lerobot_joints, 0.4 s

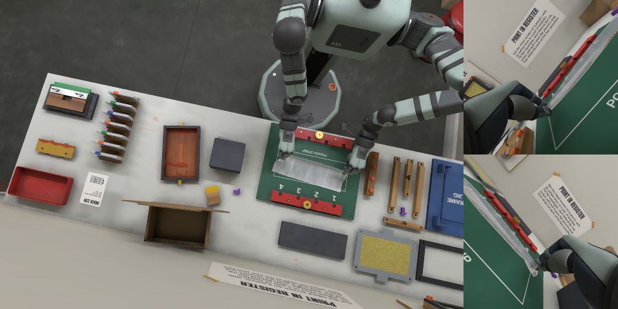R joints 133 5 22 123 22 54 3, 554 -118 53, 49 5 -87, 87 8 49, 0, tips 5 40 103, 16 33 102, 5 40 55, -8 36 47. L joints 121 25 42 122 36 59 -13, 553 117 47, 49 -4 -87, -87 7 -49, 0, tips 13 -34 106, 14 -44 106, 6 -38 53, -8 -36 47. Torso joints 635. Base. Camera 756 -284 1097, -16 -3 -99, -22 97 1
{"right_j1.pos": 133.1, "right_j2.pos": 5.1, "right_j3.pos": 21.6, "right_j4.pos": 123.0, "right_j5.pos": 22.3, "right_j6.pos": 54.2, "right_j7.pos": 3.2, "right_grip.pos": 0, "right_thumb_x.pos": 4.6, "right_thumb_y.pos": 40.1, "right_thumb_z.pos": 103.5, "right_index_x.pos": 15.6, "right_index_y.pos": 33.4, "right_index_z.pos": 102.0, "right_middle_x.pos": 5.2, "right_middle_y.pos": 39.7, "right_middle_z.pos": 54.7, "right_ring_x.pos": -8.3, "right_ring_y.pos": 36.0, "right_ring_z.pos": 46.7, "left_j1.pos": 120.7, "left_j2.pos": 24.8, "left_j3.pos": 41.6, "left_j4.pos": 122.2, "left_j5.pos": 35.6, "left_j6.pos": 58.8, "left_j7.pos": -13.0, "left_grip.pos": 0, "left_thumb_x.pos": 12.9, "left_thumb_y.pos": -34.0, "left_thumb_z.pos": 105.7, "left_index_x.pos": 13.9, "left_index_y.pos": -44.3, "left_index_z.pos": 105.8, "left_middle_x.pos": 5.6, "left_middle_y.pos": -38.2, "left_middle_z.pos": 53.0, "left_ring_x.pos": -8.4, "left_ring_y.pos": -36.3, "left_ring_z.pos": 46.6, "t1.pos": 634.9, "forward.pos": 0.0, "left.pos": 0.0, "turn_left.pos": 0.0}

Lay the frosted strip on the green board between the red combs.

{"right_j1.pos": 132.7, "right_j2.pos": 5.1, "right_j3.pos": 19.3, "right_j4.pos": 121.9, "right_j5.pos": 15.6, "right_j6.pos": 53.8, "right_j7.pos": -2.4, "right_grip.pos": 0, "right_thumb_x.pos": 13.5, "right_thumb_y.pos": 52.2, "right_thumb_z.pos": 100.3, "right_index_x.pos": 16.5, "right_index_y.pos": 27.5, "right_index_z.pos": 99.5, "right_middle_x.pos": 5.4, "right_middle_y.pos": 38.7, "right_middle_z.pos": 53.8, "right_ring_x.pos": -9.1, "right_ring_y.pos": 35.7, "right_ring_z.pos": 47.0, "left_j1.pos": 118.9, "left_j2.pos": 24.3, "left_j3.pos": 44.0, "left_j4.pos": 122.1, "left_j5.pos": 42.7, "left_j6.pos": 60.0, "left_j7.pos": -7.1, "left_grip.pos": 1, "left_thumb_x.pos": 14.2, "left_thumb_y.pos": -50.5, "left_thumb_z.pos": 99.9, "left_index_x.pos": 16.7, "left_index_y.pos": -28.0, "left_index_z.pos": 99.0, "left_middle_x.pos": 5.6, "left_middle_y.pos": -38.3, "left_middle_z.pos": 53.0, "left_ring_x.pos": -8.3, "left_ring_y.pos": -35.6, "left_ring_z.pos": 47.0, "t1.pos": 634.9, "forward.pos": 0.1, "left.pos": 0.0, "turn_left.pos": 0.0}
